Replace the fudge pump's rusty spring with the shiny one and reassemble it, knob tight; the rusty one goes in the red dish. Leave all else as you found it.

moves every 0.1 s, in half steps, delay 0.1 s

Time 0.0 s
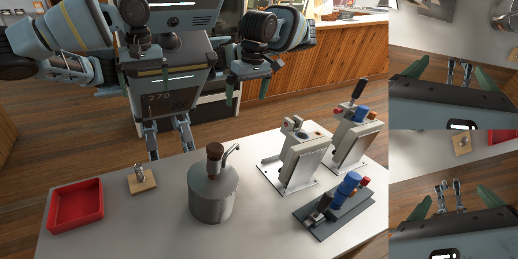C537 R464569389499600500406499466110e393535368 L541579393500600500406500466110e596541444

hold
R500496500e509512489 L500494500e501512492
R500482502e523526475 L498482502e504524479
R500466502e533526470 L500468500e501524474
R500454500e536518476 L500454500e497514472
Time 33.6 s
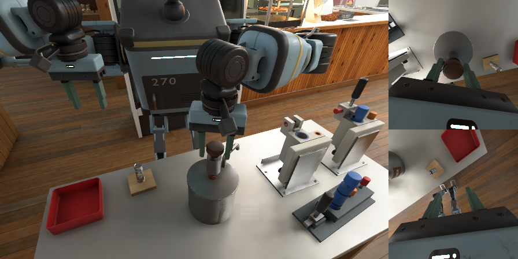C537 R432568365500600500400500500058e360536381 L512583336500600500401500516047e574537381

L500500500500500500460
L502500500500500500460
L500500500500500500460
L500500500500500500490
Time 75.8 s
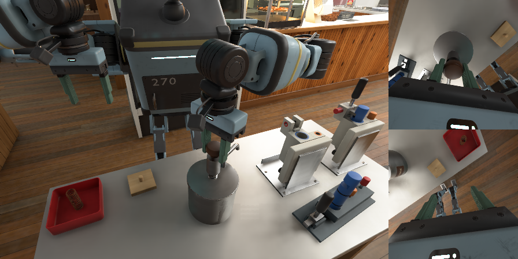C537 R434565365500600500400500500081e362532381 L511583336500600500429500571040e574540380

hold
hold
L502500500500474500500
L502500500500430500500
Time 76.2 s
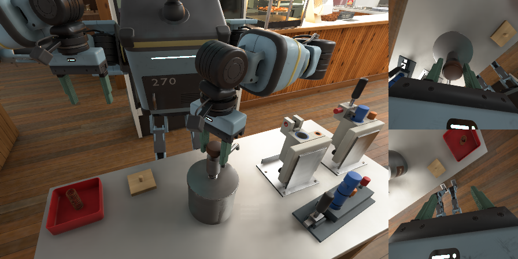C537 R434565365500600500400500500081e362532381 L511584336500600500428500570048e574540380

L500500500500400500500
L500500500500392500500
L500500500500390500500e500488502
L500500500500388500500
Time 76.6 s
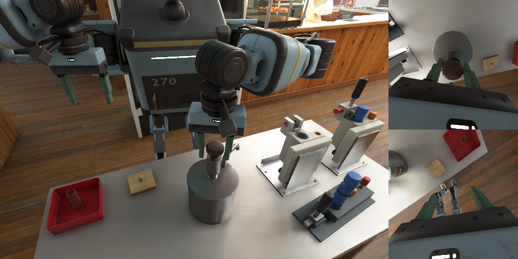C537 R434565365500600500400500500081e362532381 L511584336500600500401500514048e574540380

L500498500500388500500
L500500500500390500500
L500500500498390500500
L500500500498390500500
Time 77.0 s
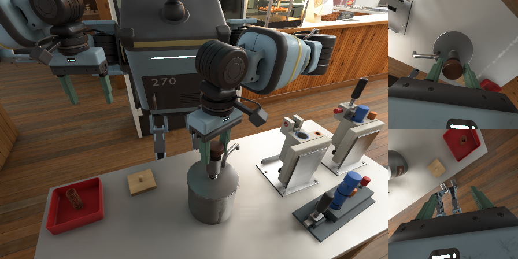C537 R434565365500600500400500500081e362532381 L511584336500600500430500429048e574538380

L500500500500390500500e498484502
L500500500500388500500
L500498500498388500500
L500502500500390500500
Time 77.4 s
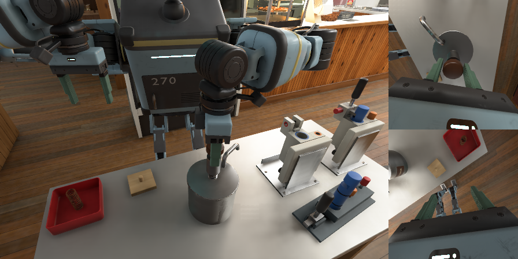C537 R434565365500600500400500500081e362531381 L511584336500600500506500400048e574535381

L500500500500390500500
L500500500498390500500
Re502500500 L500500500498390500500e500484504
L500500500500388502500
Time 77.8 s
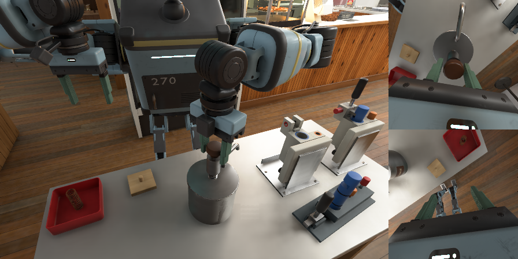C537 R434565365500600500400500500081e362531381 L511584336500600500578500437048e574534381

L500498500500388500500
L500498500498390500500
L500500500498390500500
L500500500500390500500
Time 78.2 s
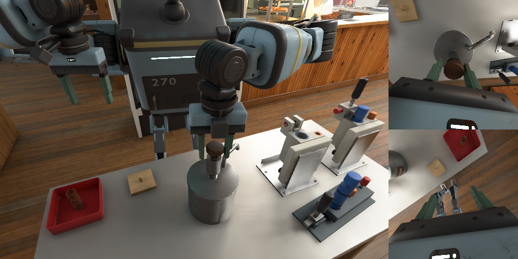C537 R434565365500600500400500500081e362531381 L511584337500600500599500515048e574531382

L500500500500390500500e499480506
L500500500500390502500
L500500500500388500500
L500500500500388500500
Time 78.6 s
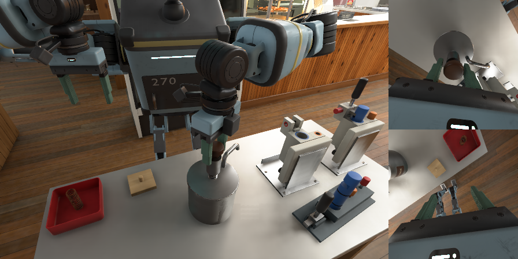C537 R434565365500600500400500500081e362531381 L511584337500600500555500583048e574527383

L500498498498390500500
L500500500500390500500e495478507
L500500500500414502500
L500500500500458500500
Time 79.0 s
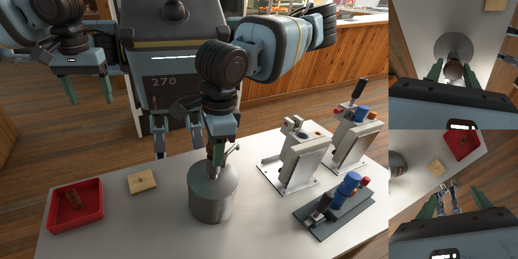C537 R434565365500600500400500500081e362531381 L511584336500600500477500597048e572524384

hold
L500500500500500500500
L500500500500500500460
L500500500500500500460
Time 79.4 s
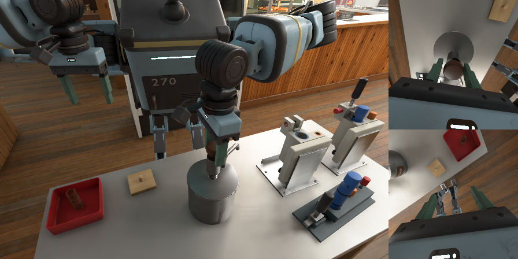C537 R434565365500600500400500500081e362531381 L511584336500600500467500594048e572523384

L500500498500500500460
hold
L500500498500526500500
L500500500500570500500
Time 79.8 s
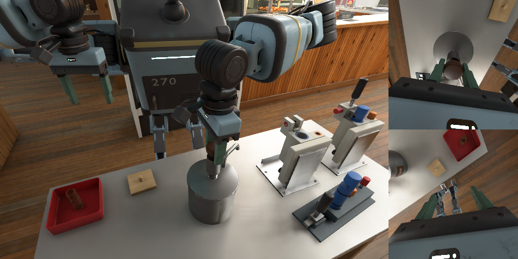C537 R434565365500600500400500500081e362531381 L511584337500600500469500595040e572523384

L500500500500600500500
L500500498500610500500
L500500498500610500500
L500500498500610500500
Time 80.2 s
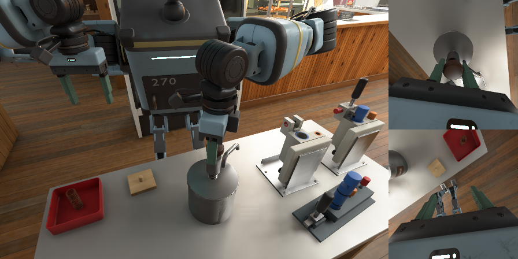C537 R434565365500600500400500500081e362531381 L511584337500600500541500591040e573526383

L500500498500612500500
L500500498500612498500
L500500498500610498500e498508496
L500500498500610498500
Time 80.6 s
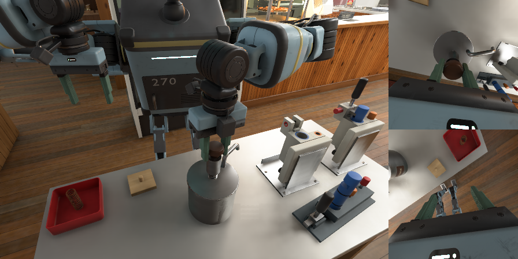C537 R434564365500600500400500500081e362531381 L511584337499600500595501531040e574530382

L500500498500612498500
L498500496500612498500
L498500496500610498500
L498500498500610498500
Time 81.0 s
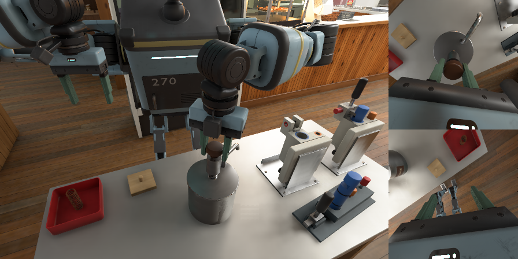C537 R434565365500600500400500500081e362531381 L512584337499600500587501450040e575533382

L498500498500610498500
L498500498500612498500e498506498
L496500498498612498500
L496500498498612500500
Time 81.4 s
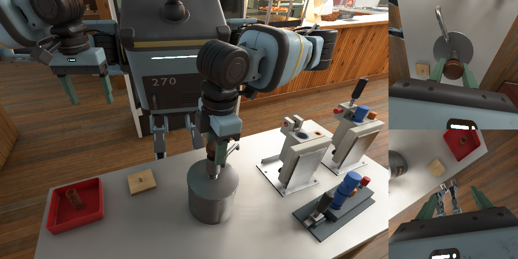C537 R434565365500600500400500500081e362531381 L512584337500600501522501402040e575535381

L496500498500612500500
L496500498500610500500
L496500500500610500500
L496500500500612500500e500502500
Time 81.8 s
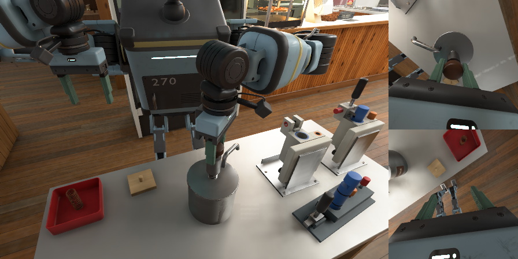C537 R434565365500600500400500500081e362531381 L512584336500600500443500418040e574537381

L496500500500612500500
L496500500500612500500
L496500500502612500500
L498500502502612500500
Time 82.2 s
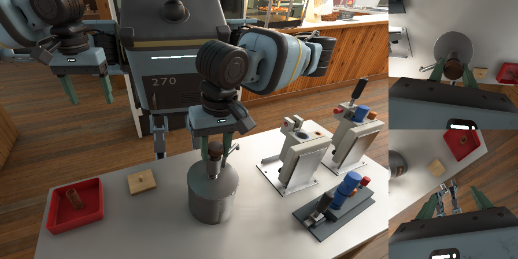C537 R434565365500600500400500500081e362531381 L512584336500600500401500488040e574539380

L498500502500610500500
L498500502502610500500
L498500502502586500500
L498500500500542500500
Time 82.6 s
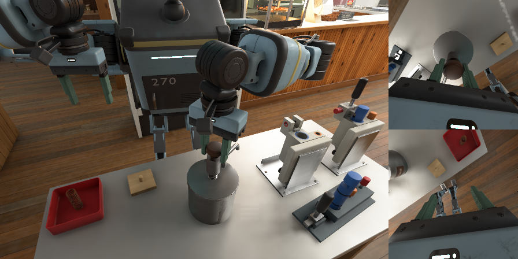C537 R434565365500600500400500500081e362531381 L511584336500600500423500563040e574541380

L498500500500512500500
hold
hold
L500500500500500500510
L500500500500500500508
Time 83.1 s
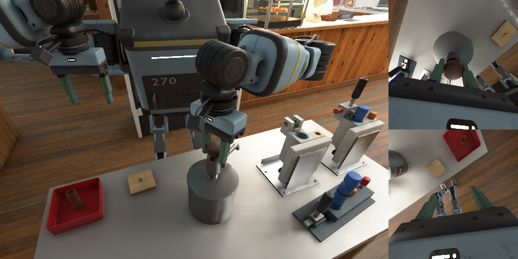C537 R434565365500600500400500500081e362531381 L511584336500600500430500571040e574541380

hold
L500500500
L500500500500474500500
L500500500500430500500e498490500
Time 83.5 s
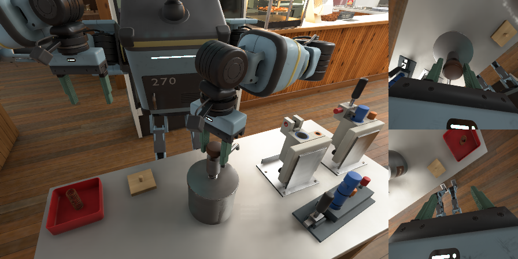C537 R434565365500600500400500500081e362531381 L511584336500600500430500571048e574541380

L500500500500400500500
L500500500500392500500
L500500500500390500500
L500498500498388500500
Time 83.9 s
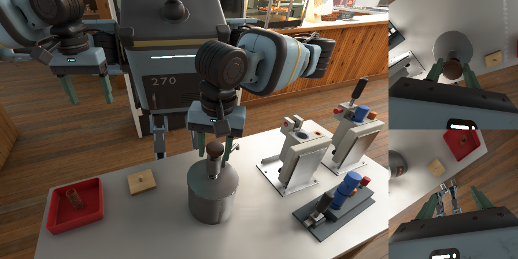C537 R434565365500600500400500500081e362531381 L511584336500600500401500515048e574540380

L500500500498388500500e504490504
L500500500500390500500
L500500500500390500500
L500498500498388500500
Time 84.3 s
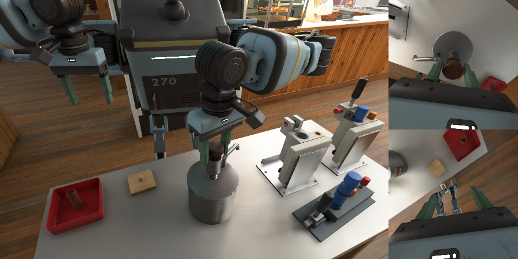C537 R434565365500600500400500500081e362532381 L511584336500600500417500445048e574538380

L500500500498390500500e500488502
L500500500500390502500
L500500500500390502500
L502500500500388500500
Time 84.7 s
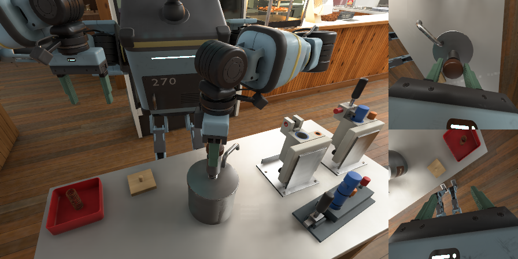C537 R434565365500600500400500500081e362531381 L511584336500600500495500400048e574536381

L500500500500388500500e502484504
L500500500498390500500
L500500500498390500500
L500500500500388500500
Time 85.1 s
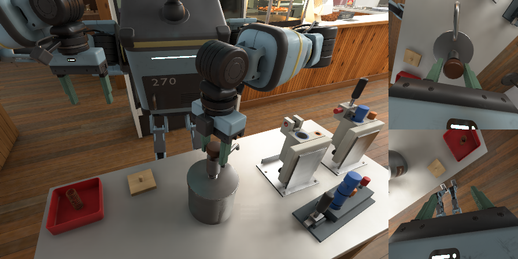C537 R434565365500600500400500500081e362531381 L511584336500600500571500429048e574533381

L500500500500390500500
L500500500500390500500
L500500500500390500500e498484504
L500498500500388500500
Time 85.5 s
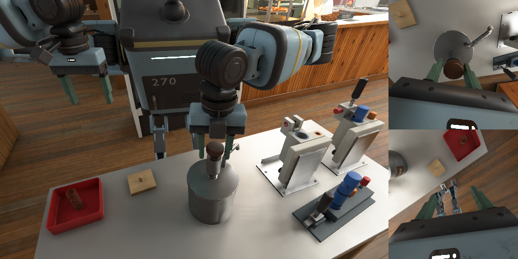C537 R434565365500600500400500500081e362531381 L511584336500600500600500494048e574532382

L500500500500388500500
L500500500498390500500
L500500500498390500500e496480504
L500498500500390502500
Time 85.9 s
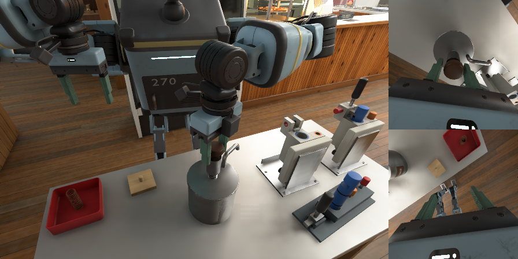C537 R434565365500600500400500500081e362531381 L511584336500600500563500578048e574528382

L500498500500390502500
L500502500500388500500
L498500500500414500500
L500500500500458500500
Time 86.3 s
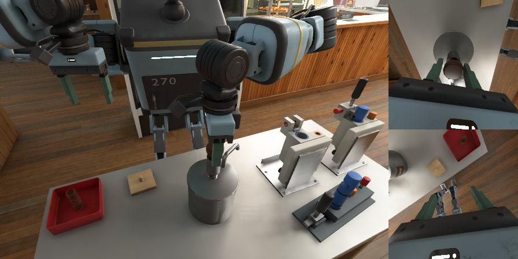C537 R434565365500600500400500500081e362531381 L511584337500600500496500600048e573524383

hold
hold
L500500500500502500460
L500500500500502500460
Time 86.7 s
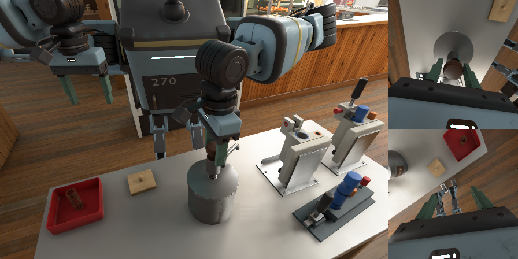C537 R434565365500600500400500500081e362531381 L511584336500600500467500594048e573524384

L500500500500500500460
L500500498500500500490
L500500500500524500490
L500500500500570500490
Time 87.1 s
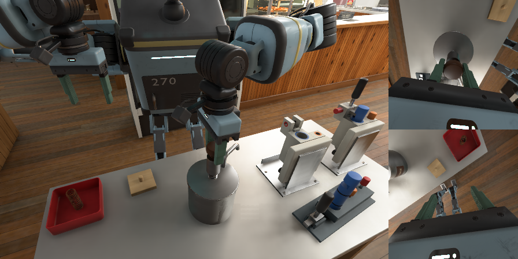C537 R434565365500600500400500500081e362531381 L511584337500600500467500594039e573524384

L500500500500600500500
L500500498500610500500e500510496
L500500498500610498500
L500500498500610498500
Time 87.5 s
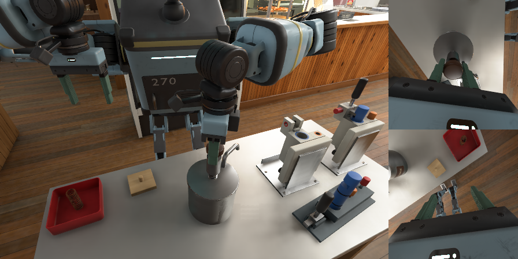C537 R434565365500600500400500500081e362531381 L511584337500600500531500595039e573526383

L500500498502612500500
L500500498502612500500
L500500498500610498500
L500500498500610498500
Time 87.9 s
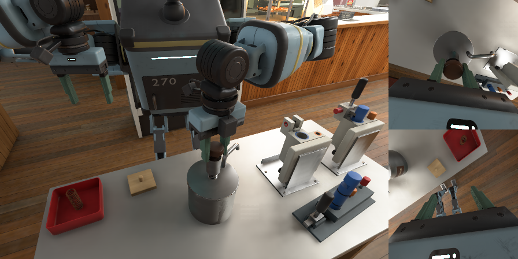C537 R434564365500600500400500500081e362531381 L511584337499600500591501541039e574530382

L500500498500612498500
L498500496500612498500
L498500496500610498500e496506496
L498500498500610498500
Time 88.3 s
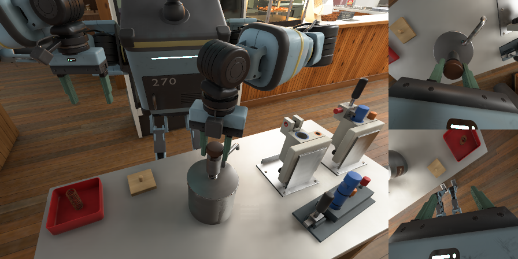C537 R434565365500600500400500500081e362532381 L512584337499600500591501460039e575533382

L498500498500612498500
L498500498500612498500
L496500498498610498500
L496500498498610500500
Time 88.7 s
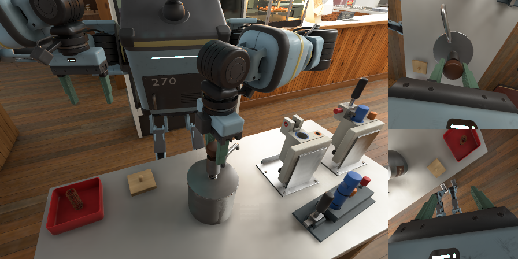C537 R434565365500600500400500500081e362531381 L512584337500600501532501405039e575535381

L496500498498612500500
L496500498500612500500e500504500
L496500500500612500500
L496500500500612500500
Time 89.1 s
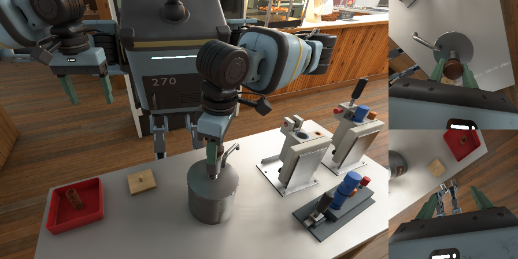C537 R434565365500600500400500500081e362531381 L512584336500600500460500408039e574537381

L496500500500612500500
L496500500500610500500
L496500500500610500500
L498500502502612500500
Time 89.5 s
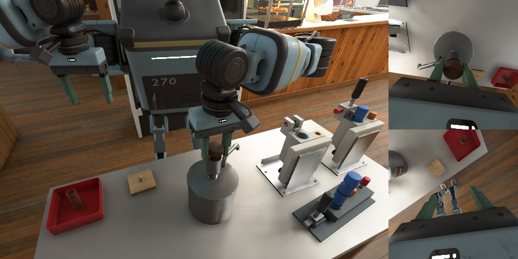C537 R434565365500600500400500500081e362531381 L512584336500600500403500477039e574539380

L498500502502612500500e500502500
L498500502502612500500
L498500502500586500500
L498500502500542500500
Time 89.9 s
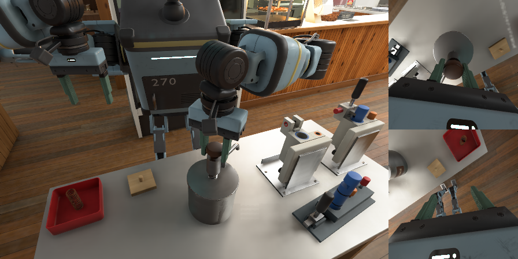C537 R434565365500600500400500500081e362532381 L511584336500600500412500548039e574540380

hold
hold
L500500500500500500510
L500500500500500500508
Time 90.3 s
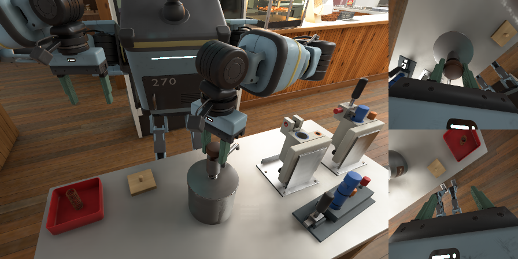C537 R434565365500600500400500500081e362532381 L511584336500600500430500571039e574541380

hold
hold
L500500500500492500500
L500500500500454500500
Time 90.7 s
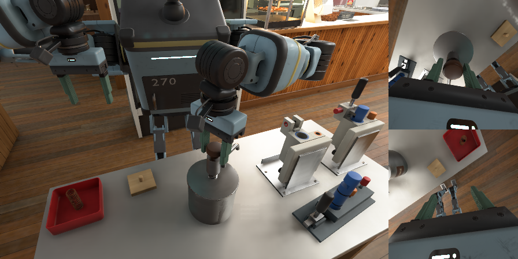C537 R434565365500600500400500500081e362532381 L511584336500600500430500571047e574541380

L500500500500412500500
L500498500500392500500
L500500500500390500500e500488502
L500500500500390500500
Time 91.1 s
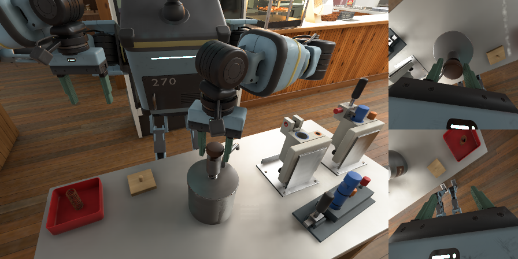C537 R434565365500600500400500500081e362532381 L511584336500600500406500535047e574540380

L500500500500388500500
L500500500500388500500
L500500500498390500500
L500500500498390500500e502486504
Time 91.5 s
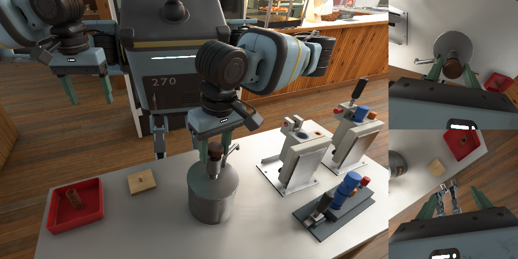C537 R434565365500600500400500500081e362531381 L511584336500600500417500444047e574538380

Re504502498 L500500500500388500500
L500498500500388500500
L500502500500390500500
L500496500498390500500e502486504
